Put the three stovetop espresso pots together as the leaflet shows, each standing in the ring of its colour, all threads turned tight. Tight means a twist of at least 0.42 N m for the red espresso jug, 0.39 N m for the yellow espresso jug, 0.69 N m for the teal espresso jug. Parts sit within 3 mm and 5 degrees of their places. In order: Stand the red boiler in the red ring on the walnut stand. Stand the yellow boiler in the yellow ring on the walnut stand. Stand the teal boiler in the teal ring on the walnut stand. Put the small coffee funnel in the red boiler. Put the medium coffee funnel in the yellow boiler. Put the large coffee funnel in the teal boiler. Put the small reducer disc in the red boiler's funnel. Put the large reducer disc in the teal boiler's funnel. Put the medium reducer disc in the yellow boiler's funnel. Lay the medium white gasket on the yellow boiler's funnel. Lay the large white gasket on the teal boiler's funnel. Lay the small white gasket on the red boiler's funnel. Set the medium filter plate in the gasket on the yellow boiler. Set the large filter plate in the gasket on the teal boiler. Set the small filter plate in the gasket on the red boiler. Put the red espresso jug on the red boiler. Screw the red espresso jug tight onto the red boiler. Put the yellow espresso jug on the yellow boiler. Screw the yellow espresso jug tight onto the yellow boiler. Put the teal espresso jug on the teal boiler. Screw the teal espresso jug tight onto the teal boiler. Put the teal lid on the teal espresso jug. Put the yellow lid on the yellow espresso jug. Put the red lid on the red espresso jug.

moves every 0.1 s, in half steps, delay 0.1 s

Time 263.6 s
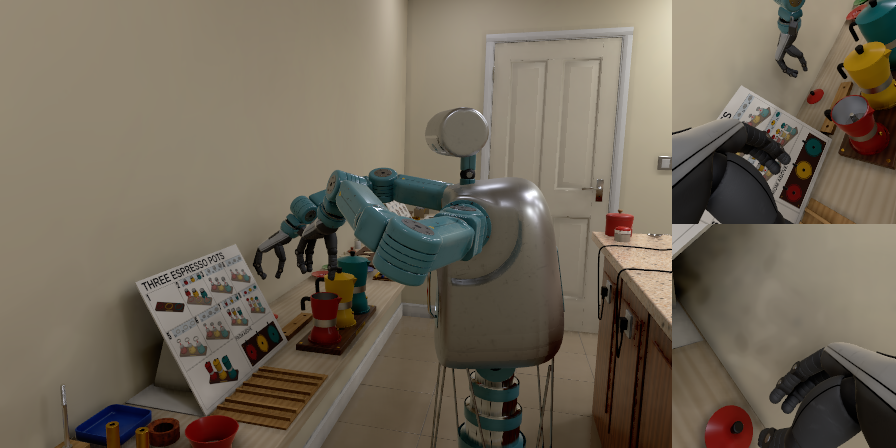C509 R451603651501600500400501504026t515526624i524567626m506568625e539536684 L491573547499600500567500426070t515496624i524410626m506411625e530544466

R485578501 L486490416500500500500
R496552501 L492494443
R499526503 L496498472
R501510502
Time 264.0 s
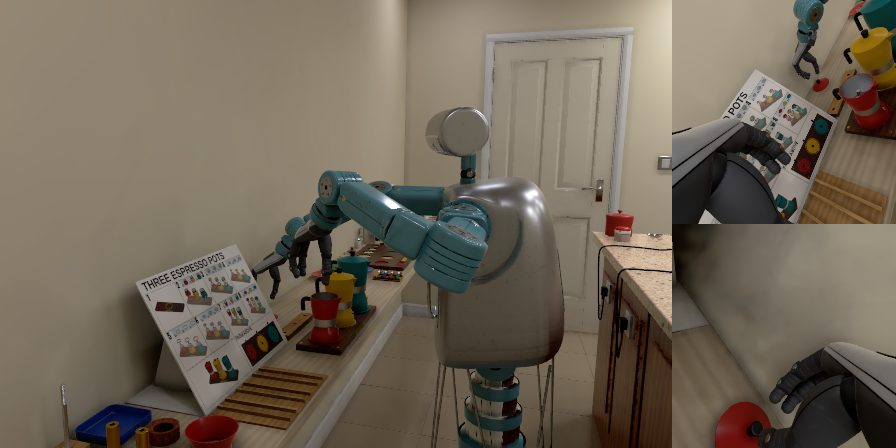C509 R448618651501600500400500505026t515526624i524567626m506568625e536546678 L488571531500600500567501425070t515496624i524410626m506411625e546545459

hold
hold
R499512503
R499524504498500501500
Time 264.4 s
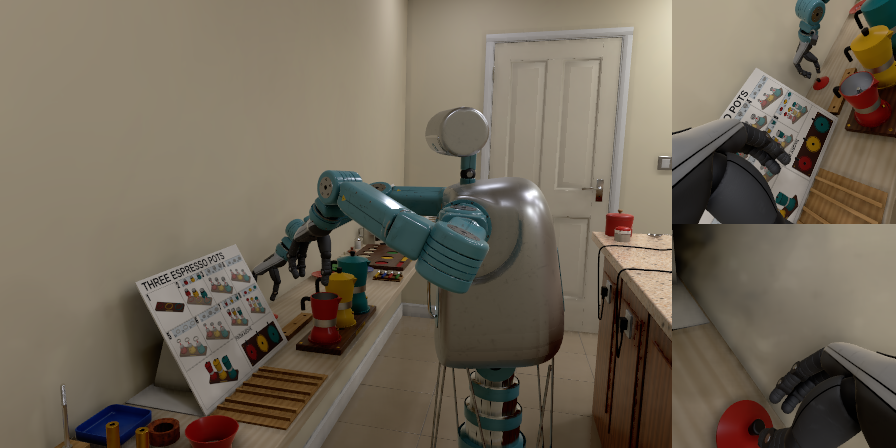C509 R448618651500600500400500505026t515526624i524567626m506568625e536547678 L488571531500600500567500425070t515496624i524410626m506411625e546545459

R501530502
R501530502t500503500i500495500m500497500
R500528500t500505500i500493500m500495500
R500526500t500505500i500493500
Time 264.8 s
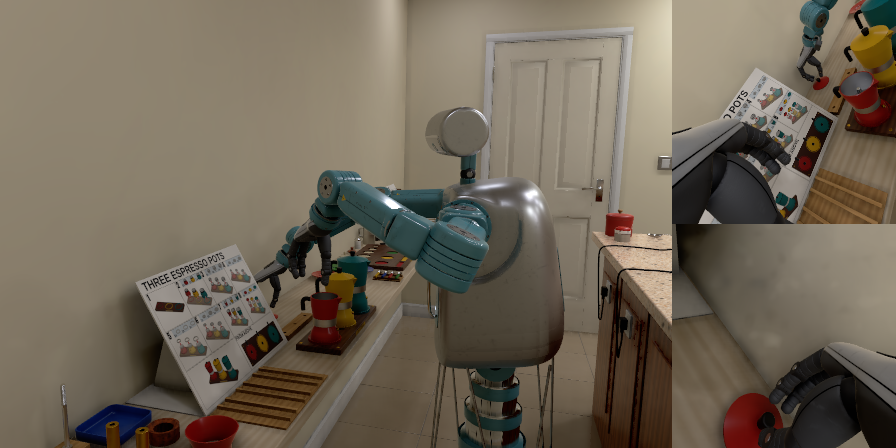C509 R448625652500600500400500505023t515527624i524565626m506566625e536551678 L488571531500600500567500425070t515496624i524410626m506411625e546545459

R500516500t500505500i500493499m500495500
R500508500t500504500i500493499m500495500
Rt500504500i499494500m500495500
Rt500499500i499500500m500495500
